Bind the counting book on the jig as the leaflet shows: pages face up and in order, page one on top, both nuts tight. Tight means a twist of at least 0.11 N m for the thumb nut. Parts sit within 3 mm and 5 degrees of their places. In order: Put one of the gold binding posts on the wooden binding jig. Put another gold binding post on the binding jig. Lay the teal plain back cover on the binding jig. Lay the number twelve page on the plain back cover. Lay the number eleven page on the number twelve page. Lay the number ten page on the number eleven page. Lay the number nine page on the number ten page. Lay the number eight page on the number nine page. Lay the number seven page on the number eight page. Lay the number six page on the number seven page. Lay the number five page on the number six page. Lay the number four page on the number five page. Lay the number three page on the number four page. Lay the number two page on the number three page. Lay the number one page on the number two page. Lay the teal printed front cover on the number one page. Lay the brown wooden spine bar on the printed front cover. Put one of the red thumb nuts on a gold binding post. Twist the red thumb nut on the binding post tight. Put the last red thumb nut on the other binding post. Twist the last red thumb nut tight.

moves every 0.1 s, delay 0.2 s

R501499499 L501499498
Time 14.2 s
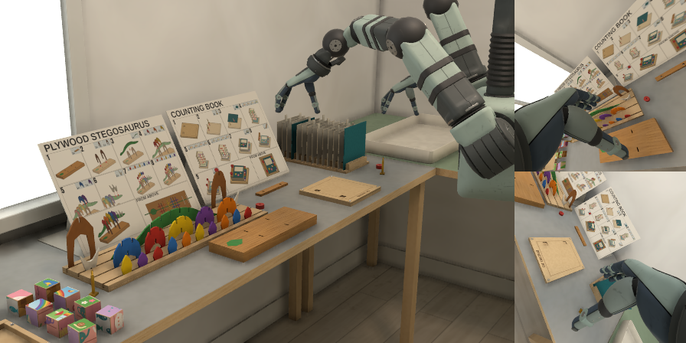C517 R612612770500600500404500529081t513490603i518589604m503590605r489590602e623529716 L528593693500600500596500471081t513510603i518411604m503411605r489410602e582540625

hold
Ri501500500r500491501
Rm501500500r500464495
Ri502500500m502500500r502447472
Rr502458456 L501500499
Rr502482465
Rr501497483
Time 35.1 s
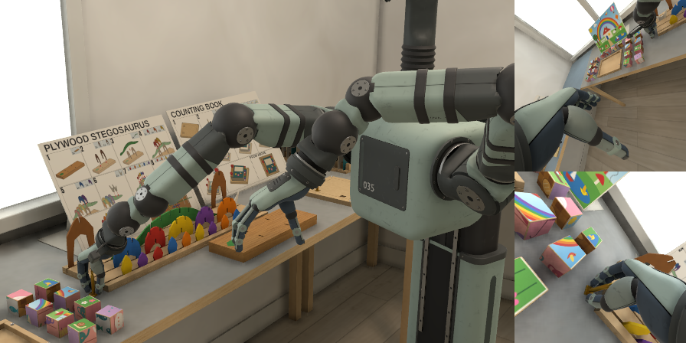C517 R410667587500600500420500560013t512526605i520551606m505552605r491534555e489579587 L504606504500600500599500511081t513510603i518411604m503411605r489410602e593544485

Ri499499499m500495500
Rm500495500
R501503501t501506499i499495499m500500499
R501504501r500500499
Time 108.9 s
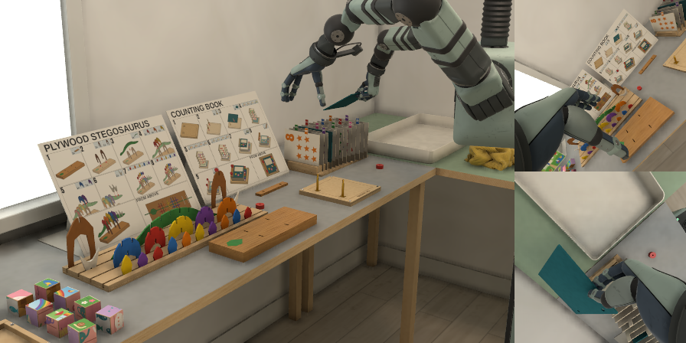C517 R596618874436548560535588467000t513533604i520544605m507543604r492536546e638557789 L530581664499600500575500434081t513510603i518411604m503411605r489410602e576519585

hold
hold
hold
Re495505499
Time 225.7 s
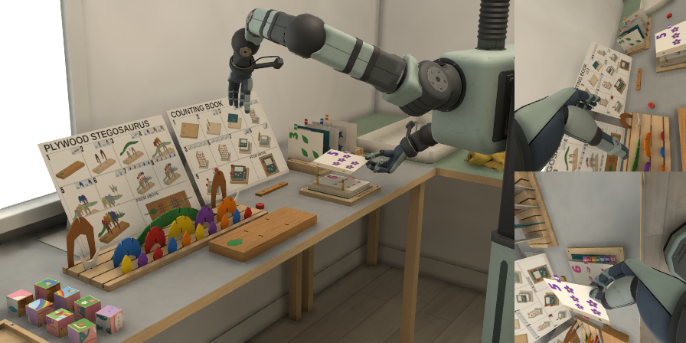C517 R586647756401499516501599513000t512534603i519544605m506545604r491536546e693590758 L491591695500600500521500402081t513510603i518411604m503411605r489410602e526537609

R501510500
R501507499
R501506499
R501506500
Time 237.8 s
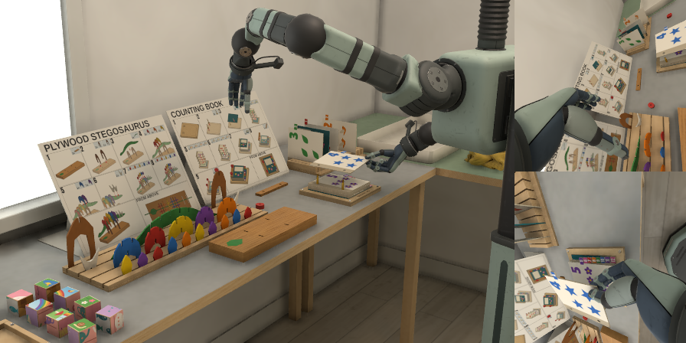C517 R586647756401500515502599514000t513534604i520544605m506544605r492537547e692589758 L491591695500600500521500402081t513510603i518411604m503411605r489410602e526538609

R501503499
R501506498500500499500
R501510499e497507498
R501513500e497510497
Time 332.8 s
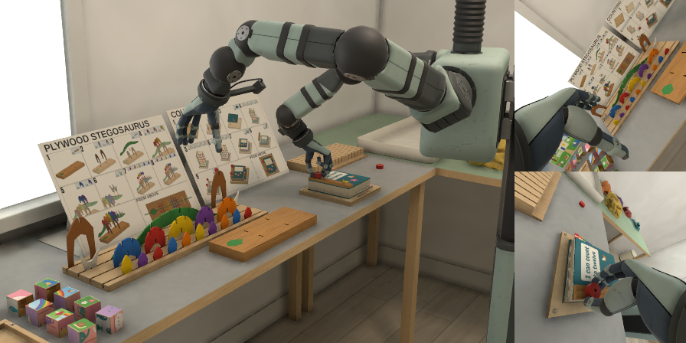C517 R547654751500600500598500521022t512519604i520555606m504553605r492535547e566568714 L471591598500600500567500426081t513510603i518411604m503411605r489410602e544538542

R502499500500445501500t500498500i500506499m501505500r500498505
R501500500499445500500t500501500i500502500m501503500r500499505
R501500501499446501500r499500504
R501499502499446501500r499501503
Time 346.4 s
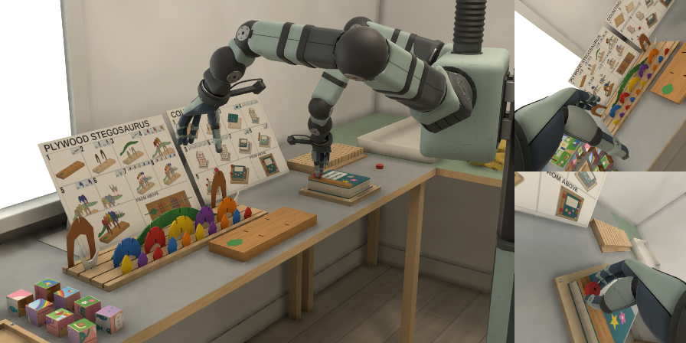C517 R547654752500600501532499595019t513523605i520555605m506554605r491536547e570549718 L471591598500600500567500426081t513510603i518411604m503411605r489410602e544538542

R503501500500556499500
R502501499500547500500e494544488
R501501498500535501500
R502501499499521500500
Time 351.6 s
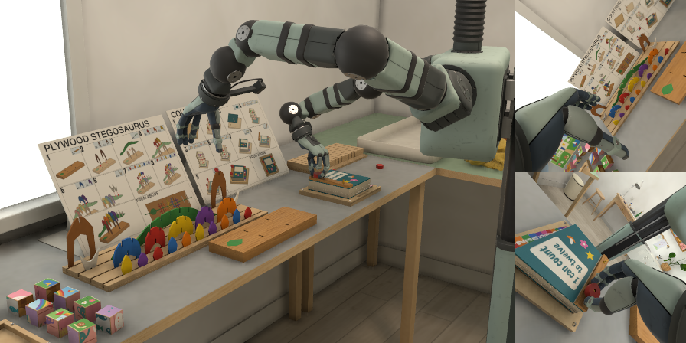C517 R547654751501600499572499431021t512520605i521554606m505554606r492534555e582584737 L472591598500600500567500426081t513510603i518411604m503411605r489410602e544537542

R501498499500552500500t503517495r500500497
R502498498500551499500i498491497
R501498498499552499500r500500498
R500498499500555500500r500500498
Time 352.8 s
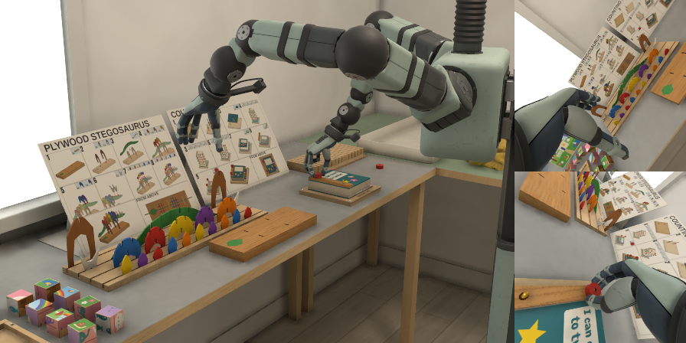C517 R547655752501600499400501495018t512524605i520555606m505554605r492534549e588544739 L472591598500600500567500426081t513510603i518411604m503411605r489410602e544538542

R501499499501546499500t502516495r500501499
R501499499501546499500
R500499499501546500500
R500500500501549499500
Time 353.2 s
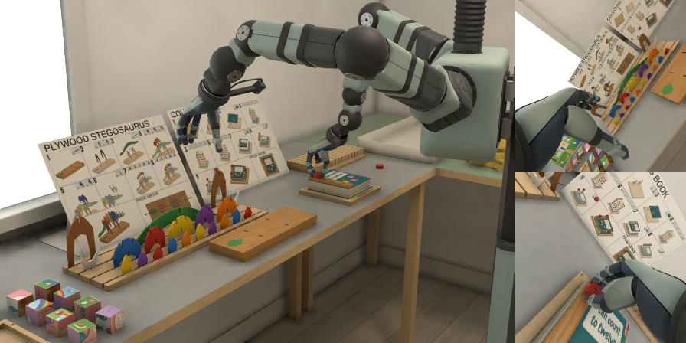C517 R547655752501600499423501564018t513524605i520555606m505554605r492535547e581539729 L471591598500600500567500426081t513510603i518411604m503411605r489410602e544538542

R501500500500554499500
R501500500501557499500
R501500500501558499500
R501500499501558499500
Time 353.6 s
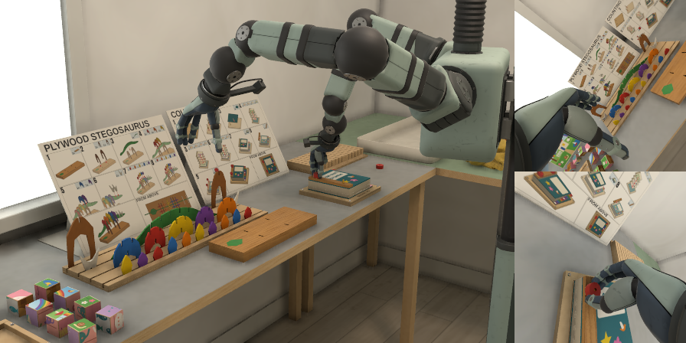C517 R547654752500600500476501597018t512524605i520555606m505554605r492536547e572543719 L471591598500600500567500426081t513510603i518411604m503411605r489410602e544538542

R502500500500557499500
R502500500500557500500
R503500500501557499500
R503500500500548499500
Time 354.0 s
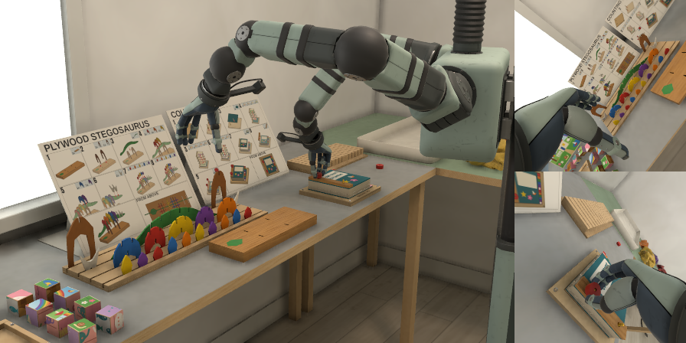C517 R547654751501600500568500574018t512524605i520555605m505554605r492536547e568556716 L471591598500600500567500426081t513510603i518411604m503411605r489410602e544538542

R502500499500536500500
R502500499500520500500
R503500499500507500500
hold
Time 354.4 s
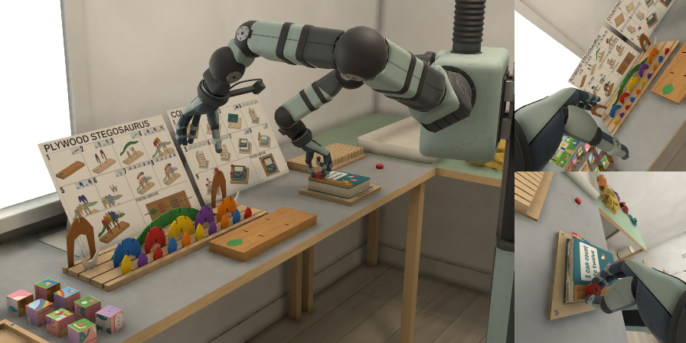C517 R546654751501600500599499510018t512523605i520555605m505554605r492536547e565574713 L471591598500600500567500426081t513510603i518411604m503411605r489410602e544538542

hold
R502499500t502511497i499495498m500496498
R502499500499497500500t500503500i500499500m500499500
R502499500499490501500t500499500i500501500m500501500e498489501
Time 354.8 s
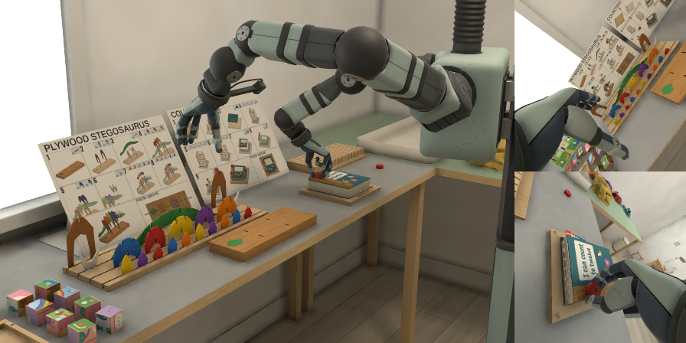C517 R546654751501600500600499504018t512523605i520555605m505554605r492536547e565576713 L471591598500600500567500426081t513510603i518411604m503411605r489410602e544538542

R502498501500481501500e498476503
R502498501500467501500t500499500i500501500m500501500
R502498500500456501500i500501500m500501500
R501498499499451501500t500497500i500504500m500504500
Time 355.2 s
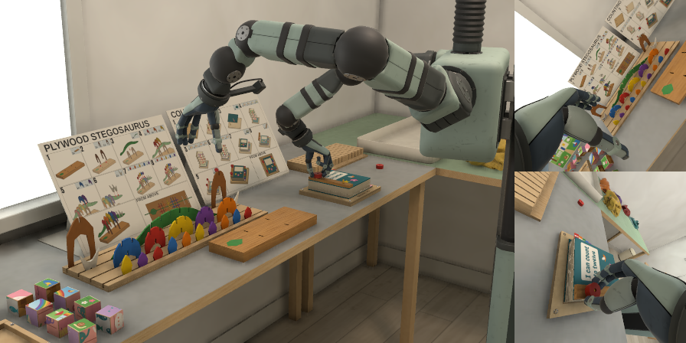C517 R546654751500600500598500519022t512521605i521556605m505555605r492536547e565570714 L471591598500600500567500426081t513510603i518411604m503411605r489410602e544538542

R501498500499450500500t500494499i500506500m500507500r500499503
R501499500500450501500t500495499m500505500r500499504
R501500501500451501500t500498500i499502500r500500506e507473498
R502500501499451501500r500499505
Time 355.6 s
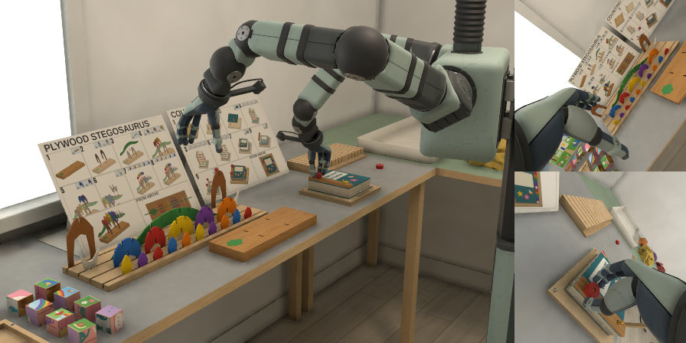C517 R546654751501600499562500579029t512518605i521560606m505560605r492535547e568553716 L472591598500600500567500426081t513510603i518411604m503411605r489410602e544538542

R502499501499450501500r500499504
R501499501500451501500
R501499501500452501500r500500502
R501499501499452501500r500500501
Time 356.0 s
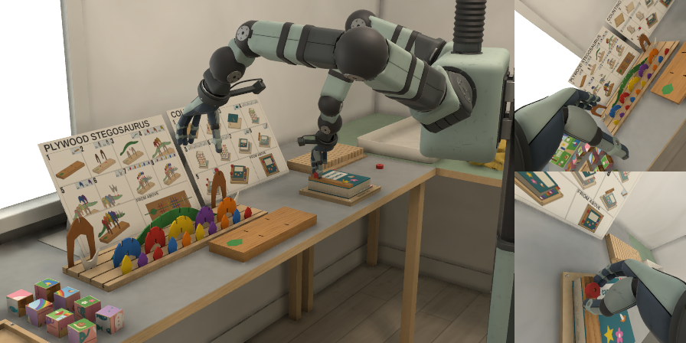C517 R547654751501600499481501598033t512516605i520562606m505562605r492534554e572543717 L471591598500600500567500426081t513510603i518411604m503411605r489410602e544538542

R501500501499454501500
R501501501500456501500
R500500501500456502500
R500499501499466501500
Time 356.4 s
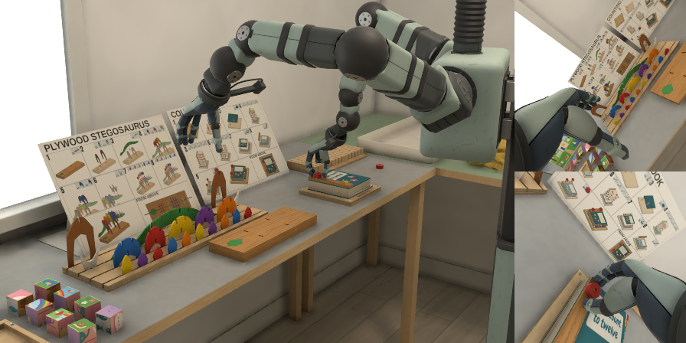C517 R547654751501600500422501562033t512516605i520562606m505562605r492534555e580538727 L472591598500600500567500426081t513510603i518411604m503411605r489410602e544538542

R500499501500483501500
hold
hold
hold
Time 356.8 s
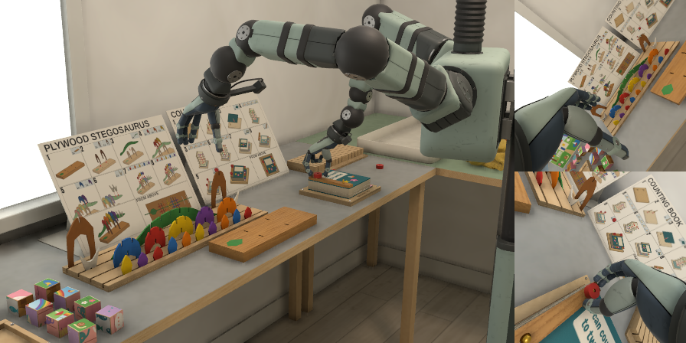C517 R547654752500600500404500527033t512516605i520562606m505562605r492534555e585540735 L472591598500600500567500426081t513510603i518411604m503411605r489410602e544538542

hold
hold
R501501501
hold
hold
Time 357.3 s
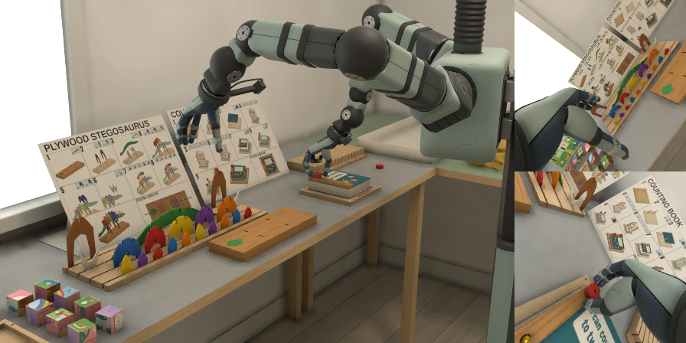C517 R546654752500600500404500527033t512516605i520562606m505562605r492534555e586540735 L472591598500600500567500426081t513510603i518411604m503411605r489410602e544538542

Rt500502500i500499500
R501500500499501500500t500505500i500495500m500496500
Rt500507500i500494500m500495500
R501500500500501500500t500506500i500494500m500495500
Ri500494500m500495500
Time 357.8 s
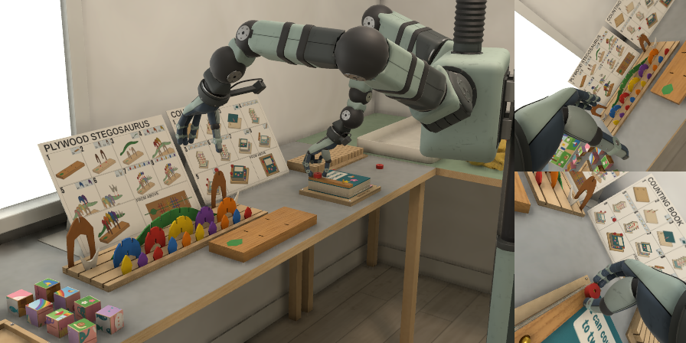C517 R546655752500600499404500528028t512519605i520559606m505560605r492534555e585541736 L472591598500600500567500426081t513510603i518411604m503411605r489410602e544538542

R501499499500501500500t500500499i500494500m500495500
R501499500500502500500i500499499m500495500
R501499500500503500500t501509498i500496499m500498499
R502499500500504500500t502522494i499491497m500494497r500500498
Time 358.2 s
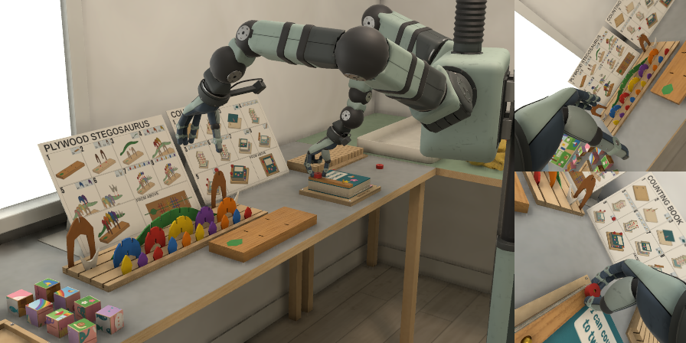C517 R546655752500600500404500529021t512520605i520554606m505554606r492534555e585541735 L472591598500600500567500426081t513510603i518411604m503411605r489410602e544538542

R501499500500507500500t503531488i498486495m500489494
R501499500500510500500t502524492i498487496m500490496r500500497
R501499500500513500500t503522492
R501499500500514500500m499490495r500500498
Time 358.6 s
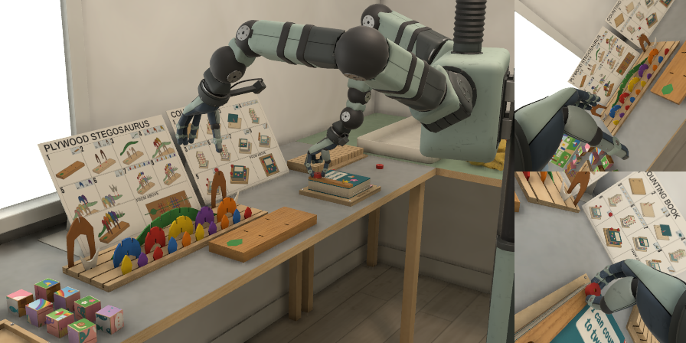C517 R547655752500600500407501536018t512524604i521554606m505554605r492534554e585540734 L472591598500600500567500426081t513510603i518411604m503411605r489410602e544538542

R501499500501514500500t504523492i497488496r500500498
R501499500501514500500
R501500500500515500500r500500498
R501500500500515500500
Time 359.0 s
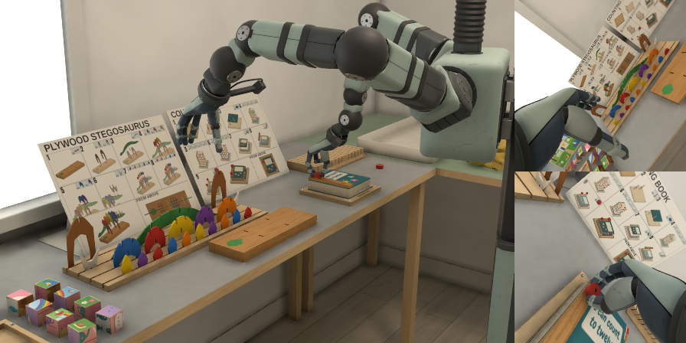C517 R546655752500600500417500556018t511524604i521554606m505554605r492534551e582539731 L471591598500600500567500426081t513510603i518411604m503411605r489410602e544538542

R501499500500515500500t505523492r500501498
R501500500500515500500
R501500501500514499500
R501500500500514499500r500501499
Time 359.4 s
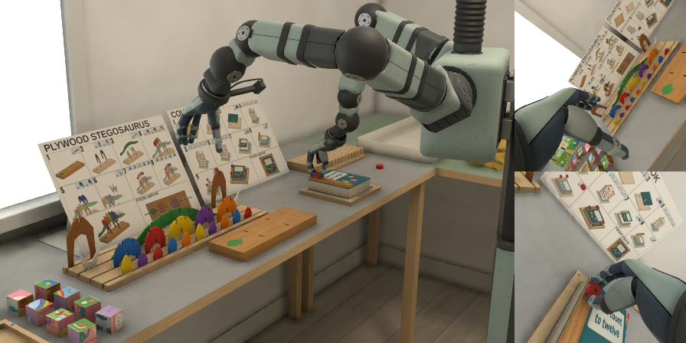C517 R546655752500600500432500574018t512524604i521554606m505554605r492534549e579539727 L472591598500600500567500426081t513510603i518411604m503411605r489410602e544538542

R501500500500515500500
R501500500500514500500
R501500500500510500500
R501500500500507500500
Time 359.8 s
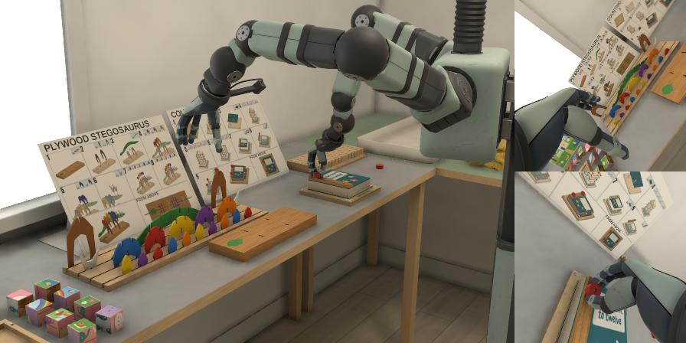C517 R546655752500600500450500587018t512524605i520554606m505554605r492535548e576540723 L472591598500600500567500426081t513510603i518411604m503411605r489410602e544538542

R501500500500505500500
R501500500500505500500
R501500500500505500500
R501500500500505500500
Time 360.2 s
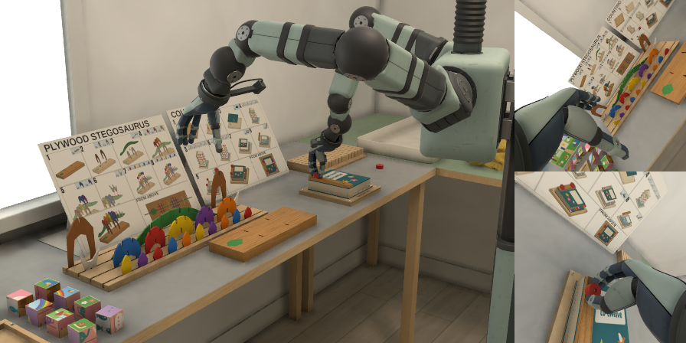C517 R546654752500600500460500591018t512524605i520554606m505554605r492536548e575541722 L472591598500600500567500426081t513510603i518411604m503411605r489410602e544538542

R501500500500509500500
R501500500500512500500
R501500500500510500500t505524491i497486495r500501499
R501500501500507500500
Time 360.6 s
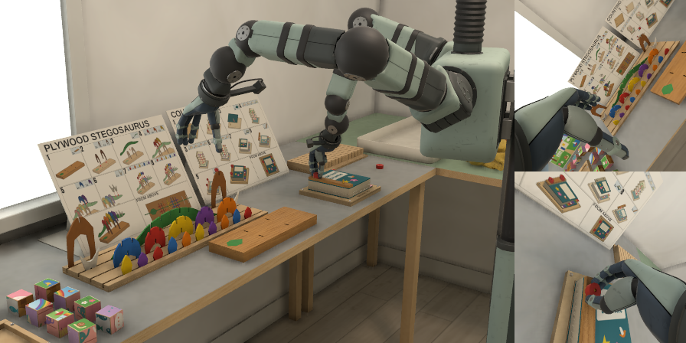C517 R546654752500600500471500596018t512524605i520554606m505554605r492536548e574542720 L472591598500600500567500426081t513510603i518411604m503411605r489410602e544538542

R501500501500505500500t505526490m500489496
R501500500500505500500
R501500500500505500500
R501500500500505500500
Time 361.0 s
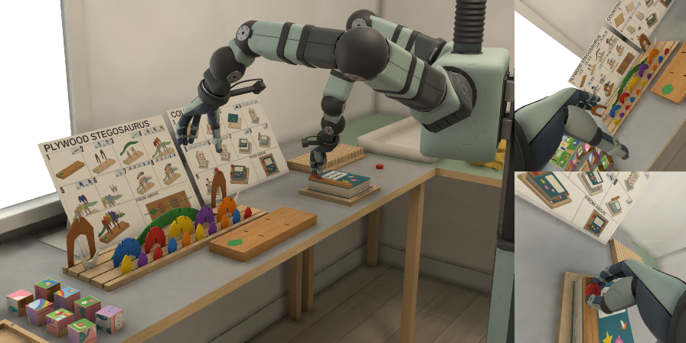C517 R546654752500600500481500598018t512524605i520554606m505554605r492536547e573543719 L472591598500600500567500426081t513510603i518411604m503411605r489410602e544538542

R501500500500504500500
R501500500500504500500t506527489i498485494m499488494
R502500500500505500500t506530488i498483494m499486494
R501500500500499500500t506531486i497483493
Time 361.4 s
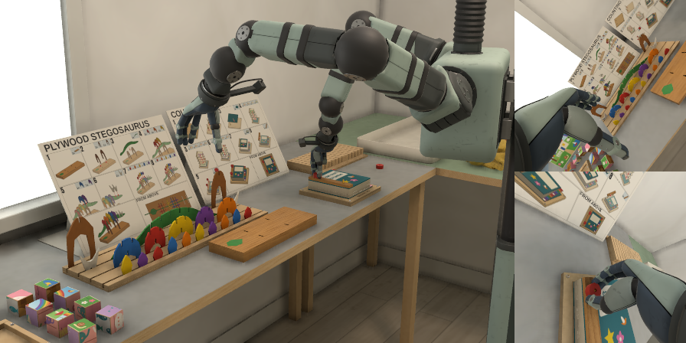C517 R546654752500600500487500599018t512524604i520554606m505554605r492536547e572543718 L472591598500600500567500426081t513510603i518411604m503411605r489410602e544538542

hold
hold
hold
hold
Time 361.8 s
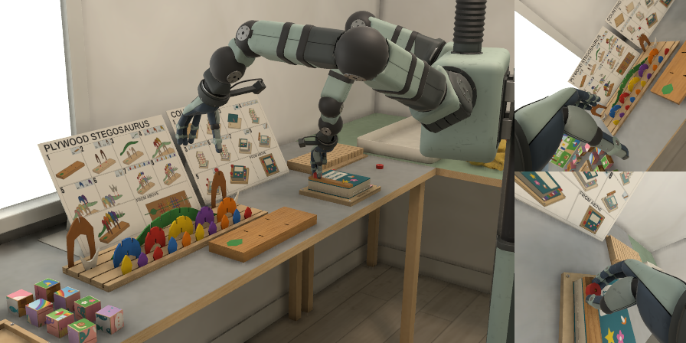C517 R546654752500600500488500599017t512524604i519554606m505554605r492536547e572544718 L472591598500600500567500426081t513510603i518411604m503411605r489410602e544538542

R501500501500509500500
R501500501500516500500
R501499500500511500500
R502500500500504500500
hold
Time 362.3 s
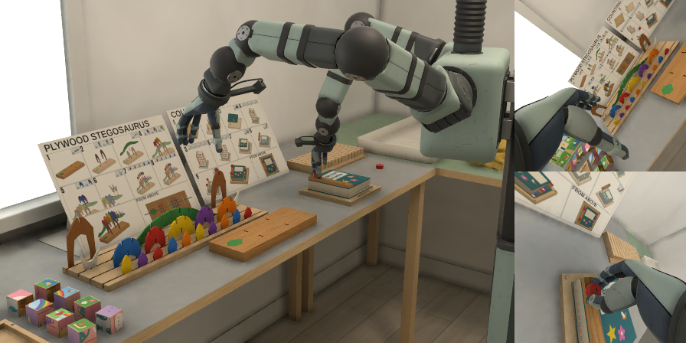C517 R546654752500600500499500600017t511524604i519554606m505555605r492536547e571545717 L472591598500600500567500426081t513510603i518411604m503411605r489410602e544538542

hold
R502500501500507500500
R502500501500513500500
R501500500500510500500
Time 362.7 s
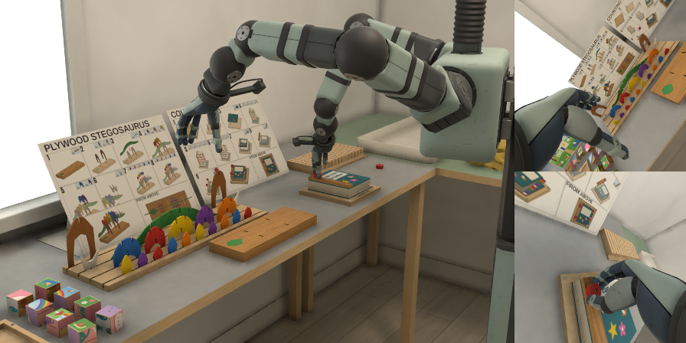C517 R546654752500600500503500600017t511525604i519554605m505555605r492536547e571545717 L472591598500600500567500426081t513510603i518411604m503411605r489410602e544538542

Rt509530487m500485493
hold
hold
R501500501500506500500
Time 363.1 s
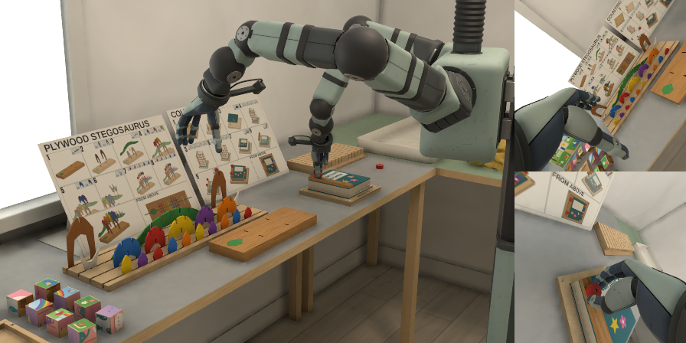C517 R546654752500600501515499599017t510524604i519554605m505555605r492536547e570547717 L471591598500600500567500426081t513510603i518411604m503411605r489410602e544538542

R501500501500511500500
R501500500500508500500
hold
hold
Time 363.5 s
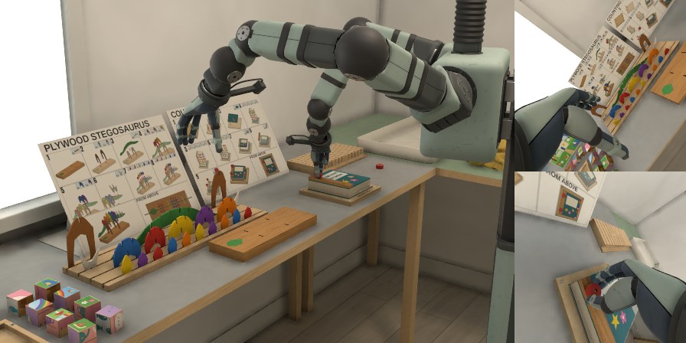C517 R546654752500600500524499597018t510524604i519554605m506555605r492536547e570548717 L471591598500600500567500426081t513510603i518411604m503411605r489410602e544538542

hold
R501500501500504500500
R501500501500507500500
Rt511530486m499484492
R502500500500502500500
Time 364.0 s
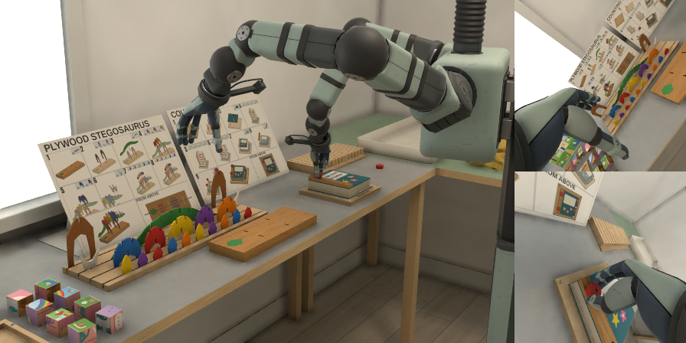C517 R546654752500600500527499596017t510524604i519554605m506555605r492536547e569548716 L472591598500600500567500426081t513510603i518411604m503411605r489410602e544538542

hold
hold
Rt508524491i499487495m498488494
Rt503508498i500495499m499496499
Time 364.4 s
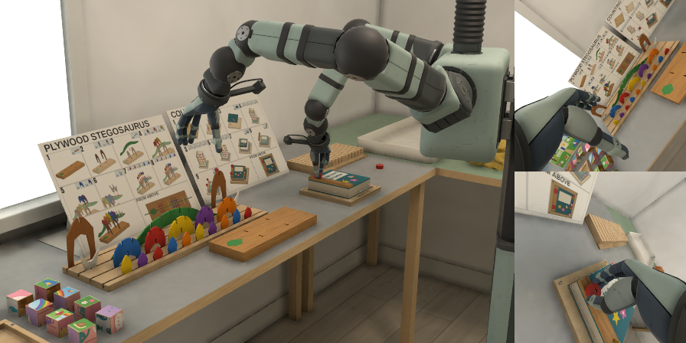C517 R546654752500600501531499595018t511524604i519554605m506555605r492536547e569549716 L471591598500600500567500426081t513510603i518411604m503411605r489410602e544538542

Rt500499500i499500500m501500500
Ri499501500m501501500
Rt501500500i499501500
Rt501500500i499501500m500501500
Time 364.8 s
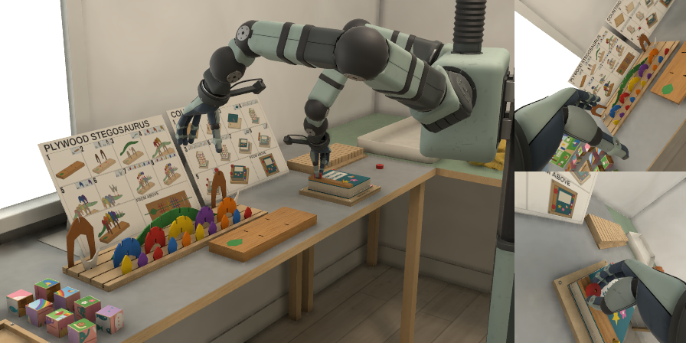C517 R546654752501600501531499595019t510523604i521554605m505555605r492536547e569549716 L471591598500600500567500426081t513510603i518411604m503411605r489410602e544538542

Rt501498500i499503500m500503500
Rt502493500i500507500m500507500r500499502
Ri500508500r500498505
R501499501t501497500i501504500m499503500r500498505
Rt501500500m499500500r500499505
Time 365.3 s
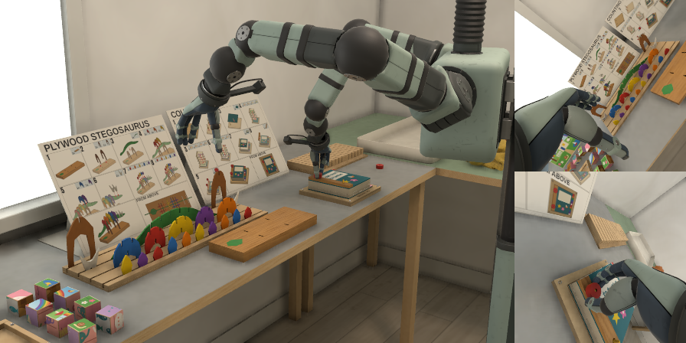C517 R546654751501600500531499595025t511520605i519558606m506558605r492536547e569549716 L472591598500600500567500426081t513510603i518411604m503411605r489410602e544538542

Ri500499500r500499504
hold
hold
R503489503499499501500t500499500i500501500m500501500r500500501
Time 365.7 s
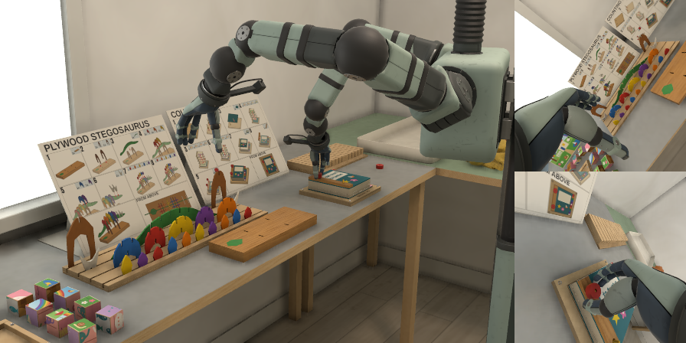C517 R546654752501600500531499595034t512516605i520563606m505563605r492534553e569549716 L471591598500600500567500426081t513510603i518411604m503411605r489410602e544538542

R506479509498498501500
R516480522497494500500
R526488535496489500500
R531495541495487500500
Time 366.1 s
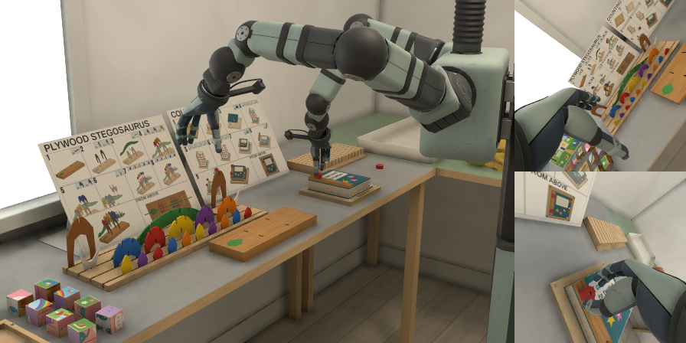C517 R547651752500600500530501595035t512516605i520563606m505563605r492533555e572544718 L471591598500600500567500426081t513510603i518411604m503411605r489410602e544538542

R532498542496486501500
R531501541498487501500
R531503539499487501500
R531505539500487501500
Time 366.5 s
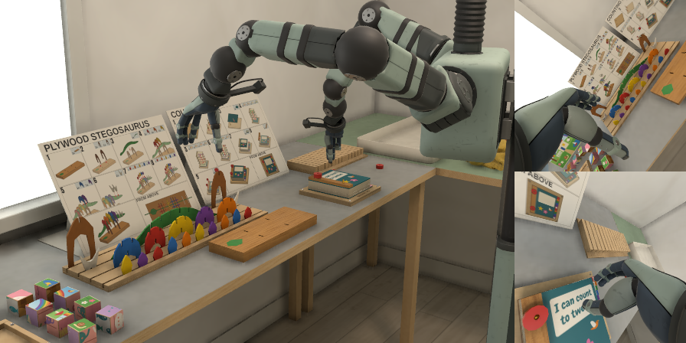C517 R560647769500600493511507599036t512515605i520564606m505563605r492534555e584537731 L472591598500600500567500426081t513510603i518411604m503411605r489410602e544538542

R533506539500487501500
R533508539501487501500
R533509538501487502500
R533510538502487502500
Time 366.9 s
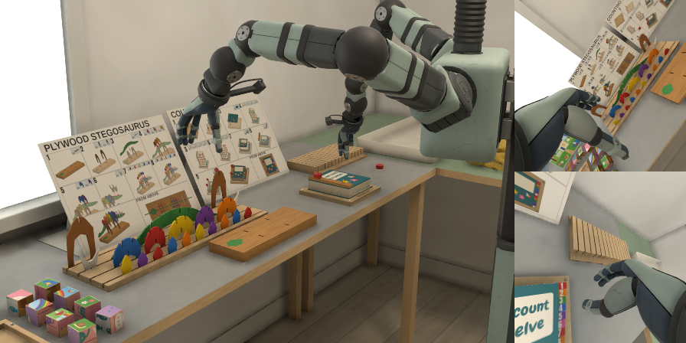C517 R572649784501600492494508600036t512515605i520564606m505563605r492534555e597537743 L472591598500600500567500426081t513510603i518411604m503411605r489410602e544538542

R533510536502487501500
R534510535503486501500
R534510535503486502500
R534510533503486501500
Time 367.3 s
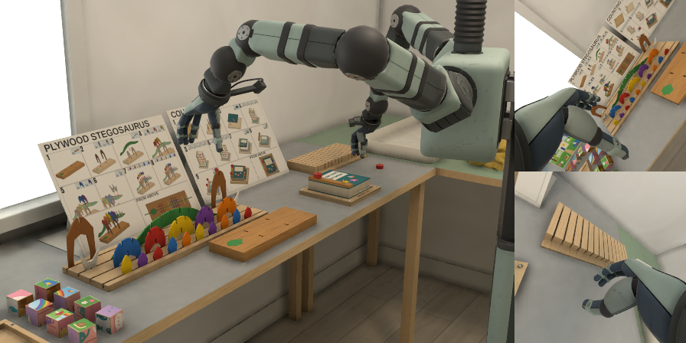C517 R588654803501600494472506596036t512515605i520564606m505563605r492534555e610543752 L472591598500600500567500426081t513510603i518411604m503411605r489410602e544538542

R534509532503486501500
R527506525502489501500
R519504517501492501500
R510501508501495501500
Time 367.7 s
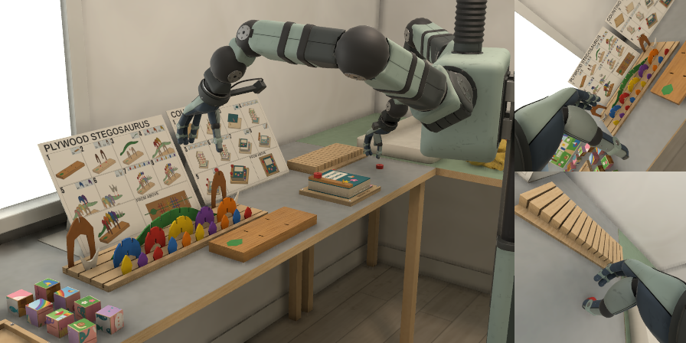C517 R603659818500600499452501588036t512515605i520564606m505563605r492534555e622553759 L472591598500600500567500426081t513510603i518411604m503411605r489410602e544538542

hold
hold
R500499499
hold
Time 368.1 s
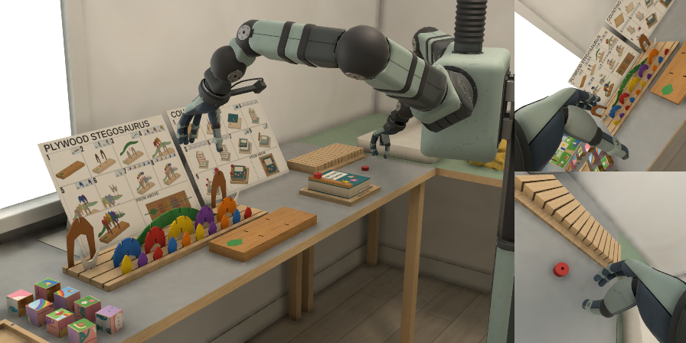C517 R608660823500600500445500583036t512515605i520564606m505563605r492534555e627558760 L472591599500600500567500426081t513510603i518411604m503411605r489410602e544538542

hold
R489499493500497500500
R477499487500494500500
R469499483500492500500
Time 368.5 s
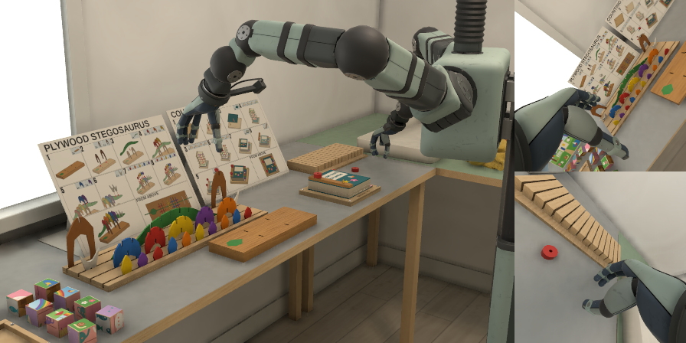C517 R608660823500600500445500584036t512515605i520564606m505563605r492534555e627558760 L472591598500600500567500426081t513510603i518411604m503411605r489410602e544538542

R466499481500491500500
R470499484500492500500
R478499488500494500500
R489499493500496500500
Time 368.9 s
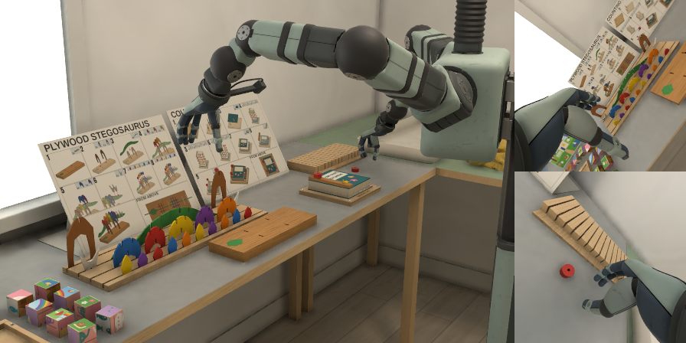C517 R598660818500600500437500578036t512515605i520564606m505563605r492534555e620556759 L472591598500600500567500426081t513510603i518411604m503411605r489410602e544538542

R497499497
hold
hold
hold
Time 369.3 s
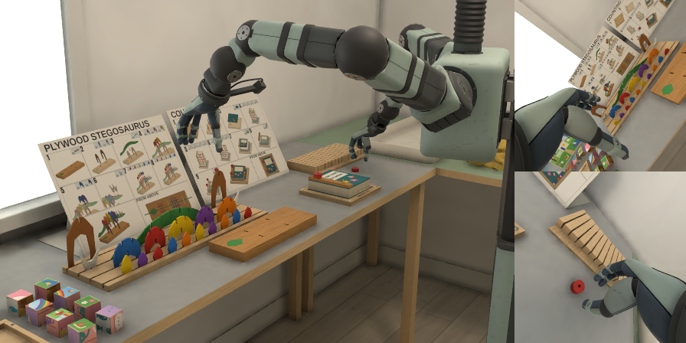C517 R589660814500600500431500573036t512515605i520564606m505563605r492534555e617556758 L472591598500600500567500426081t513510603i518411604m503411605r489410602e544538542

hold
R500498499
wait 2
R501499499
hold
R500501498
R494509497
